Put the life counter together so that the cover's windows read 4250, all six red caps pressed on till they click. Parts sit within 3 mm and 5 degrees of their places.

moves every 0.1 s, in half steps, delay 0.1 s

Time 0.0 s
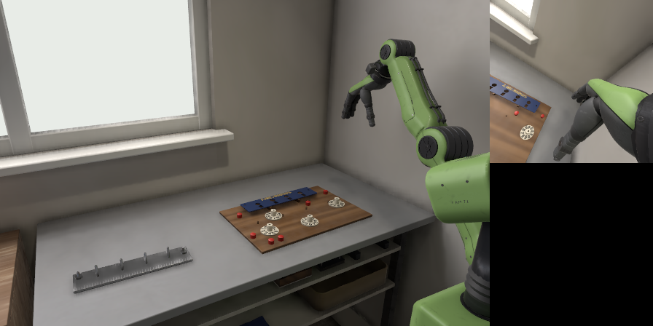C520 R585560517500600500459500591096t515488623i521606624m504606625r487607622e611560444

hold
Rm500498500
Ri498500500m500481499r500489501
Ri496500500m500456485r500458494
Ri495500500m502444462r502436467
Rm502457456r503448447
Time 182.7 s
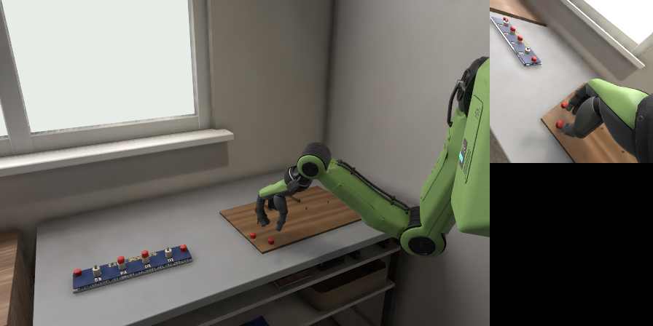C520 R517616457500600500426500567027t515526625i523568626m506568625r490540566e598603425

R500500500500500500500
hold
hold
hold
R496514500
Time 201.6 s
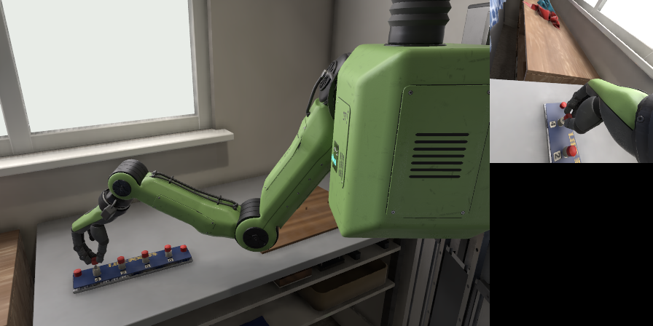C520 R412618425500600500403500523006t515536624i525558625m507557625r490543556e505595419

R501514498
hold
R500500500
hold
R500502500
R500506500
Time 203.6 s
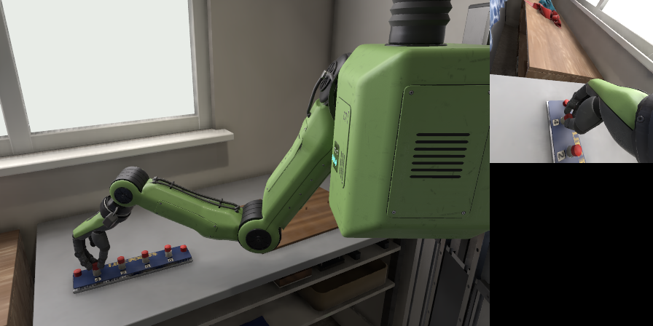C520 R412622425500600500402500522007t515535624i525558625m506557625r490543556e506596419

R500494500t500497500i500502500m500503500
R502472501500502500500t500497500i500504500m500504500
R500444500t500493500i500508500m500508500r500499502
R500418500500502500500i499508500m500507500r500499505
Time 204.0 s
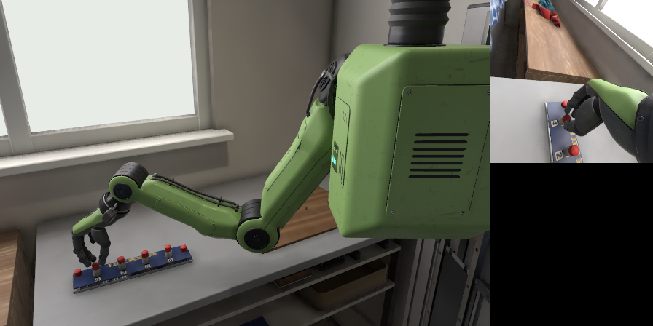C520 R412616425500600500403500523016t514531624i525562625m506562625r490542556e504595419

R504410502500504500500t501495500i499505500r500499505
R529422508500508500500r500499506
R559448514500512500500r500499505
R583476520501516498500r500499505
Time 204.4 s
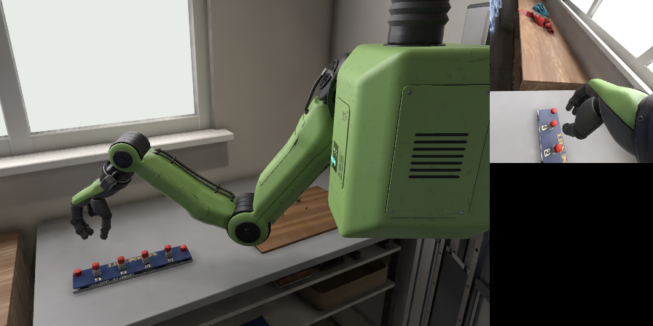C520 R418600426500600500404500528026t515526624i524568625m506567625r490541563e503593422

R593496522501518498500
R593506522501518498500m500501500
R587506520501518498500
R569504516501516498500
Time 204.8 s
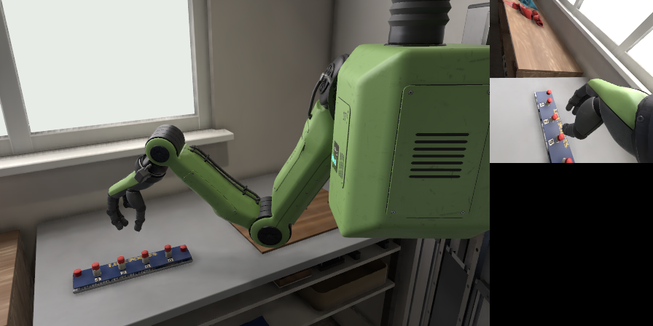C520 R437600431500600500408500540026t515526624i524568625m506568625r490540566e516598428

R547504511499512497500
R524504506
R508502501500502500500
hold
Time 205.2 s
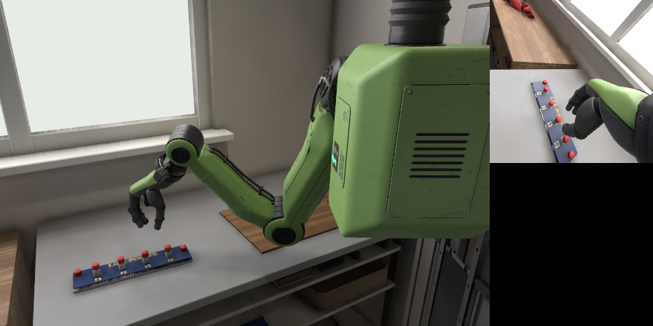C520 R444600432500600500411500545027t515526624i524568625m506568625r490540566e520599431

hold
hold
hold
hold
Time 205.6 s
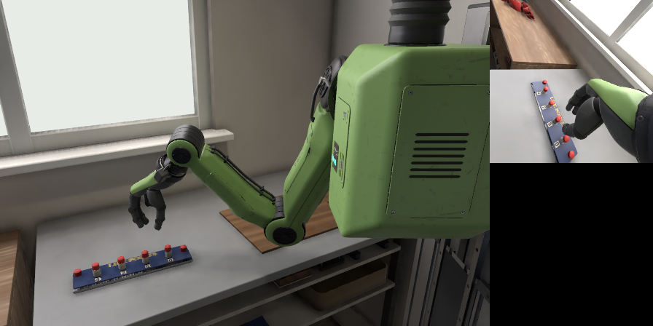C520 R444600432500600500411500545027t515526624i524568625m506568625r490540566e521600431

hold
hold
hold
hold
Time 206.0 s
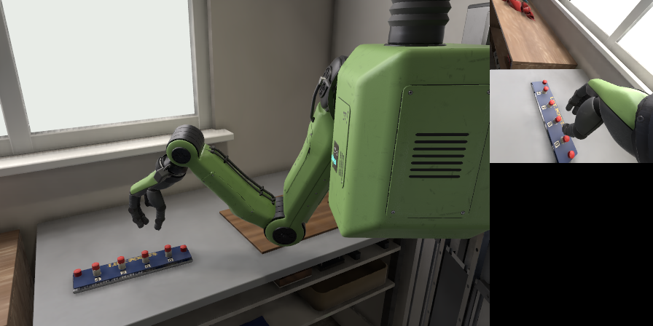C520 R444600432500600500411500545027t515526624i524568625m506568625r490540566e521600431

done
